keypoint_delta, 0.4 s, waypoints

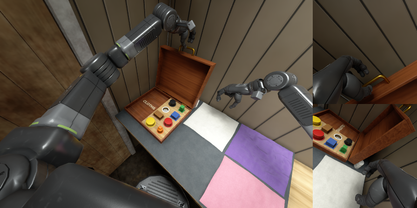R 367 443 396, 0 100 0, -61 0 79, 54, tips 15 12 124, 24 81 126, 6 81 125, -10 40 66, -21 39 60. L 164 228 624, 30 91 30, -63 42 -65, 29, tips 15 -25 124, 24 -69 125, 7 -69 126, -10 -40 66, -21 -39 60. Base. Head 18 48. Camera 1430, 0 75 66, 100 1 0

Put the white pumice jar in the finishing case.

R486525530508500501493499501t500500500i500500500m500500500l500500500 L506520506497502498503498504t500500500i501500500m500500500r500501501l500500500 B500500500
